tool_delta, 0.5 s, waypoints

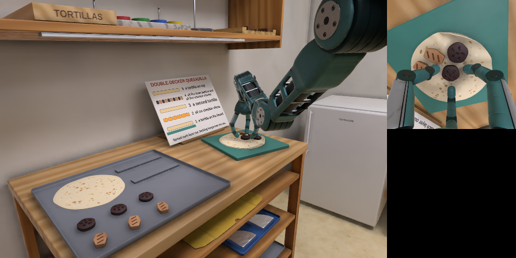R 214 337 1044, 0 100 0, -37 0 -93, 54, tips 0 -35 152, 31 18 152, -30 17 152. Base. Camera 384, -1 28 96, 100 3 0

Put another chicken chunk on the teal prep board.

R483593470500500499501t500501500i500500500m500500500 B500500500
